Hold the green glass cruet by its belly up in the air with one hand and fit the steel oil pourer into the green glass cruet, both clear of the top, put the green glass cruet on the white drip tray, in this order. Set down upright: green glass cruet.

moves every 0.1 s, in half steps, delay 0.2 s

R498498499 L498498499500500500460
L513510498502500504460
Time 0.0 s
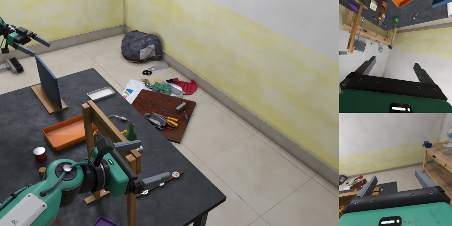C538 R497641382578526557559502419110e414618267 L370676570591535476522512597110e256692527

L537530502505502510460
L556550504506502513460
L569564507508502514472
L571570506508502514500
L571570506508502514500
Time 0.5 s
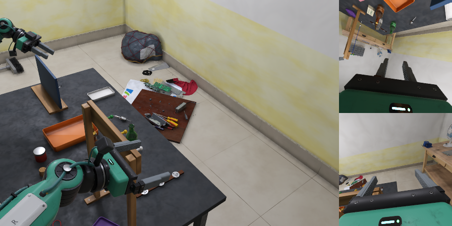C538 R497641382578526557559502419110e414618267 L377683571588541475522510597042e259689532

L573570507508502514500e569514526
L575570509508502514500
L576570507506500513500
L577568508506500513500
L578566506508502514500
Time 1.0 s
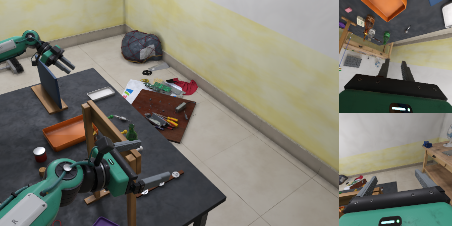C538 R497641382578526557559502419110e414618267 L401704573580555476525507597034e275690540

L578566506508502514500
L578566506509502512500
L578566506509502512500
L575570504508500514500
L571574504507500516500
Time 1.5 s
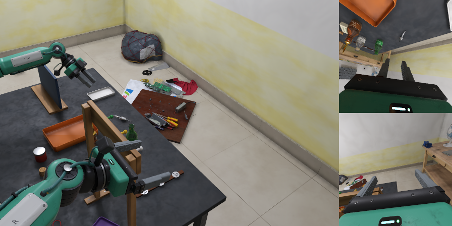C538 R497641382578526557559502419110e414618267 L421721574573565478526504596034e299695542

R497498498 L564580502508502514500
L557584500508502514500
L543584498508502514500
L530578497507502511500e569508477
L517562499505500508500
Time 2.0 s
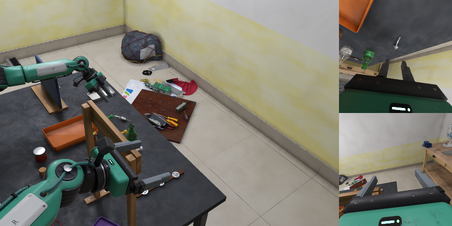C538 R497641382578526557559502419110e413618267 L441745574561577481528502596034e324697539

L508542498
L503522499503500502500
L498508499502500501500
hold
L497498501
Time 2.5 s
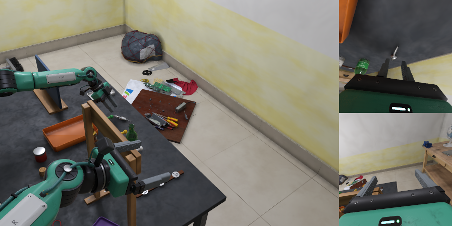C538 R497641382578526557559502419110e413618267 L445758574557580483529500596034e335698535

hold
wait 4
L496496500
hold
hold
hold
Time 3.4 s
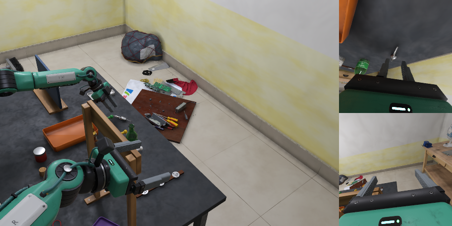C538 R497641382577526557559502419110e413618267 L445758574557580483529500596034e335698535

L506518490500502500492
L515540483
L518546483500502500500
L516540489
L513530494
L508520495
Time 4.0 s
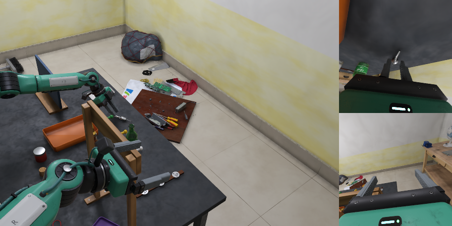C538 R497641382577526557559502419110e413618267 L448765571557580482530500595026e340699532

hold
L497500501
L497498501500500500474
hold
hold
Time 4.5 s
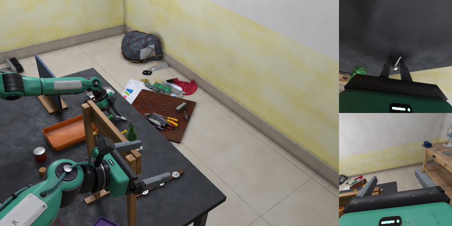C538 R497641382577526557559502419110e413618267 L450770570557580482531500595026e345699530

hold
hold
hold
L498480499493490507500
L500462496487478518500
L505454491485474521500
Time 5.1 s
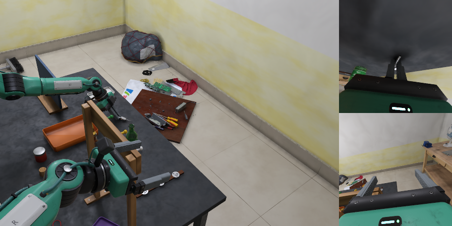C538 R497641382577526557559502419110e413618267 L450770570556581482530501595007e345698530

L508454484483476520500
L514452481483476520500
L517452476483476520500
L522450469483474520500
L521450466483474520500
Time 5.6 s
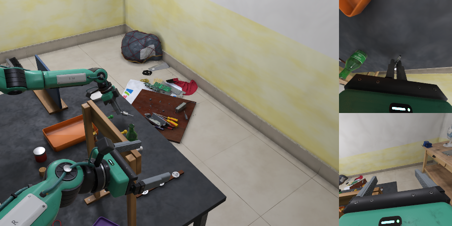C538 R497641382577526557559502419110e413618267 L453758567544588481504519598007e347694533

L523448463483476520500
L526446457483476520500e552474485
L528446451483474520500
L530444448483474520500
L526444446483476520500
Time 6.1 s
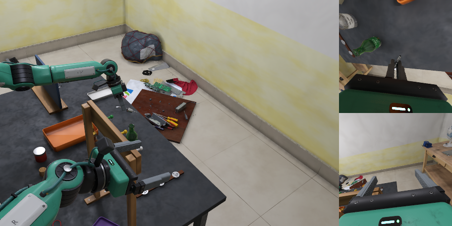C538 R497641382578526557559502419110e413618267 L460744556532592476476533591007e356688532

L527442441482476522500
L527442437482476522500
L527440434483476520500
L526440431483474520500
L524438430483474520500
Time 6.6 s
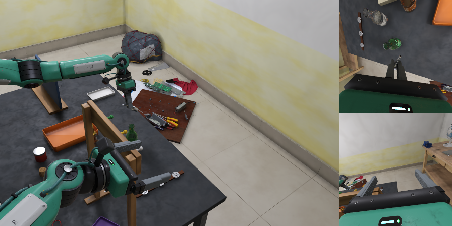C538 R497641382577526557559502419110e413618267 L469729540519592467448538577007e368680527

L522440427483476520500
L522440427483476520500
L521440424483476520500e544478464
L520440423483476520500e540480461
L518444422483474520500
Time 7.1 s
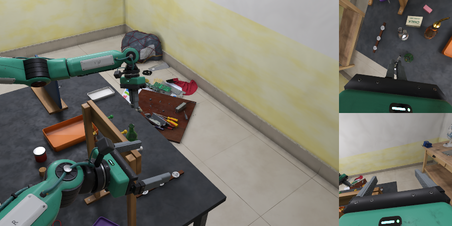C538 R497641381577526557559502419110e413618267 L476712520511589456425536555007e378674521

L517444423483474520500
L517446423483476520500
L516448425482476522500
L516450425481474519500
L515454430483474520500
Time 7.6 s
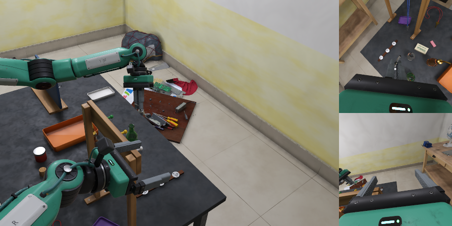C538 R497641381577526557559502419110e413618267 L481698499505583445408526530007e387669512

L514460431483476520500
L515462434483476520500
L515468441483474520500
L514474450484476518500e521490466
L507486469489486510500
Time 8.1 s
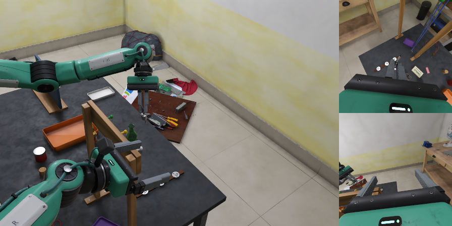C538 R497641381577526557559502419110e413618267 L486686480504574433401509504007e393666503

L500494488
hold
hold
hold
hold
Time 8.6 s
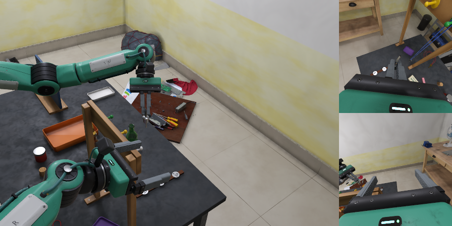C538 R497641382577526557559502419110e413618267 L488684474506570429400503495007e395666499

B500502501
B500508503
B500516505
B500525508
B500533511
B500540514
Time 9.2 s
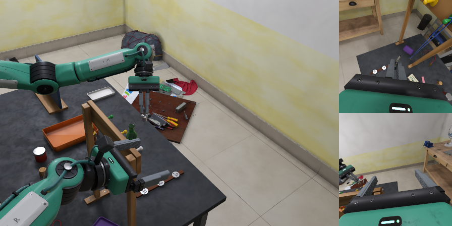C538 R496641385577526558560502420110e412618271 L486684477506571430400503494007e392666502

B500547516
B500553517
B500559519
B500563521
B500566523
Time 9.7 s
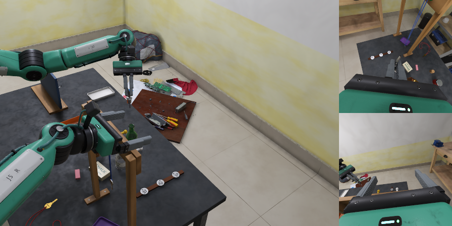C538 R483641414574526562564502423110e406618294 L469684506510570430401503488007e373666525

L494498501 B500568523
B500570523
B500570523
B499568523
B499566523
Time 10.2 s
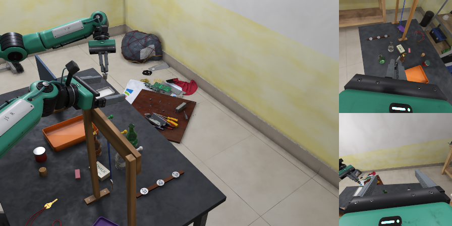C538 R460641457568526568570502429110e394618331 L438684548516570431402503480007e342666558

B500563522
B500559520
B500554518
B500548516
B500541514
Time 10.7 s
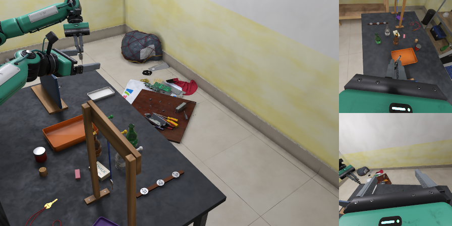C538 R434641497562526574576502435110e379618366 L405684586522570432404503472007e308666588

B500534511
B500526509
B500517506
B500509503
hold
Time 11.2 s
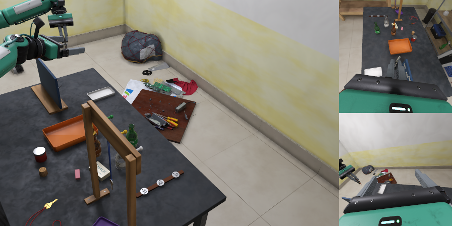C538 R418641519559526576579502439110e369618386 L385684606525570433405503467007e287666604

hold
hold
hold
hold
hold
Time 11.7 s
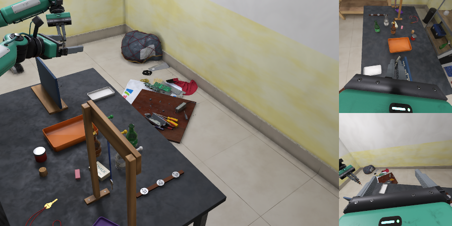C538 R416641522558526577579502439110e368618388 L382684608525571434406503467007e285666606

hold
hold
R519522507501510503500
R543546517500522504500
R557566526499530506500
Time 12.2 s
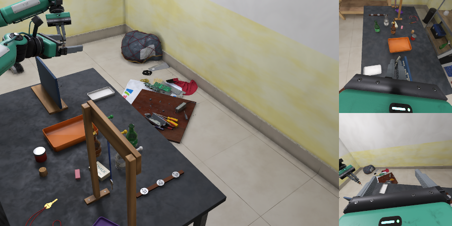C538 R416641522558526577580502439110e368618389 L382684609525570434406503467007e285666606

R563576527497536508500
R560580525499538509500
R554580524499538509500
R547580522497538508500
R546580521497538508500
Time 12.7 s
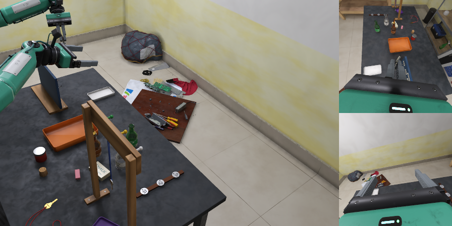C538 R430656528573531561562505422110e385634404 L382684609525570434406503467007e285666606

R541580521499538509500
R538580519499538509500 L496498500
R534578517499538509500e523566589
R531578514497538508500
R528576512497538508500
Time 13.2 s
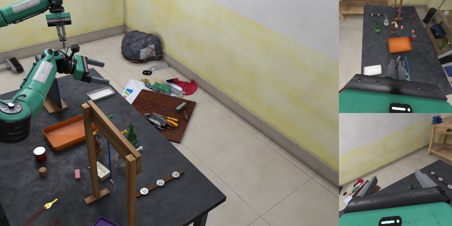C538 R445681534588539529528509404110e396655426 L382684609525570434406503467007e285666606

R524576510498538511500
R520574505499538509500
R518574504497536508500
R516574501497536508500
R515572498499536509500
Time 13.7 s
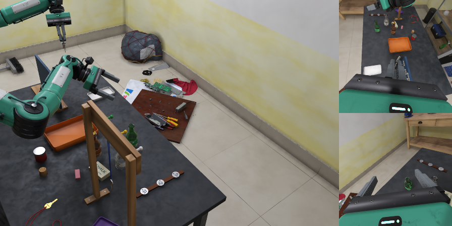C538 R453701537589546499495508400110e398670447 L382684609526570434406503467007e285667606

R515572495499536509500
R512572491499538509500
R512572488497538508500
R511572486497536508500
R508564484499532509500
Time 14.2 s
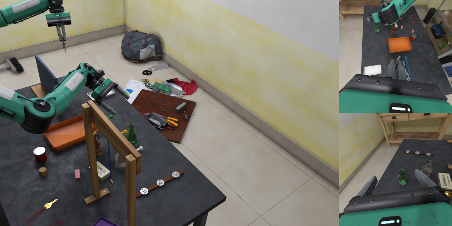C538 R459724537577554466457504410110e395682466 L382684609526570434406503467007e285667606

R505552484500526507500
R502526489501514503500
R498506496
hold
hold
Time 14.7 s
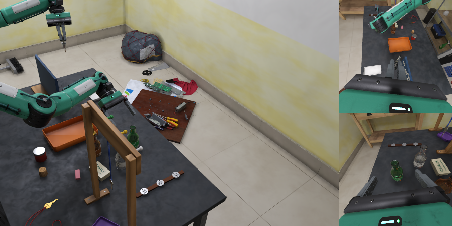C538 R463739533562558446435500424110e391687479 L382684609525570434406503467007e285667606

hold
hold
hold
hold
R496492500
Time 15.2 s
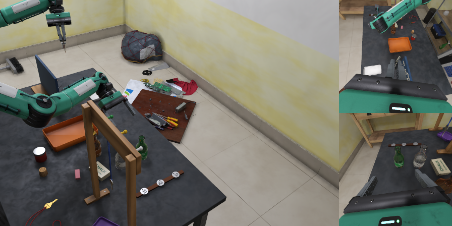C538 R462739533562558447435500424110e391687479 L382684609525570434406503467007e285667606

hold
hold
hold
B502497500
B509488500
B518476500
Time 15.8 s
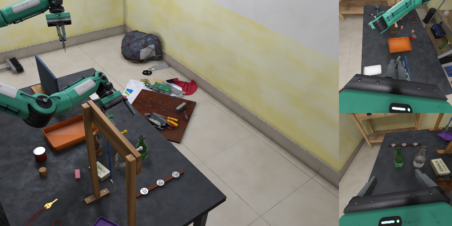C538 R462739533562558447435500424110e391687479 L382684609525570434406503467007e285667606

B525467500
B527465500
B523469500
B515480499
hold
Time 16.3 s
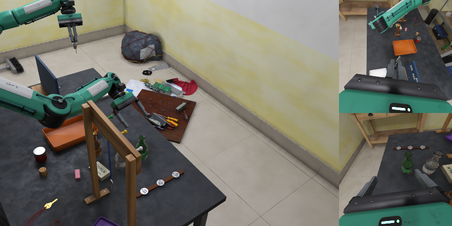C538 R476739533562557447435500424110e407687479 L395684608526570434406503467007e301666605

hold
hold
hold
hold
hold
